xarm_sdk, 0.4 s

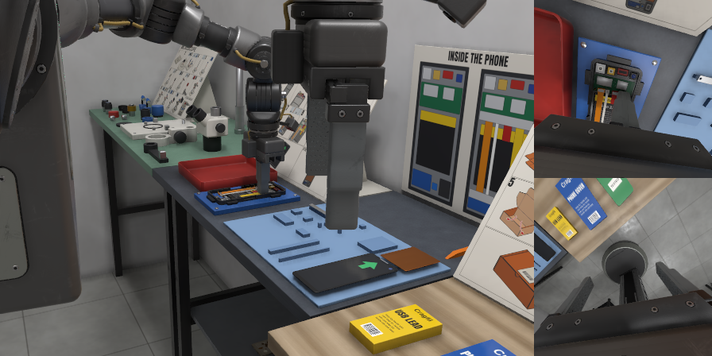R 316 -163 1062, 0 0 -100, -31 -95 0, 110. L 520 540 810, 0 1 -100, 12 -99 -1, 0. Base. Camera 135 -508 1188, 34 89 -30, 94 -35 1
right.set_servo_cartesian([315.6, -163.2, 1061.7, 180.0, 0.0, -18.2])
right.set_gripper_position(850)
left.set_servo_cartesian([519.9, 540.0, 810.1, -179.6, -0.3, 7.1])
left.set_gripper_position(0)
base.move(0.0, 0.0, 0.0)

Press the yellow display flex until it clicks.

right.set_servo_cartesian([318.4, -160.8, 1061.3, 179.8, 0.1, -18.2])
left.set_servo_cartesian([532.0, 527.5, 824.2, -180.1, 0.3, 16.1])
left.set_gripper_position(116)
base.move(0.1, 0.0, 0.0)
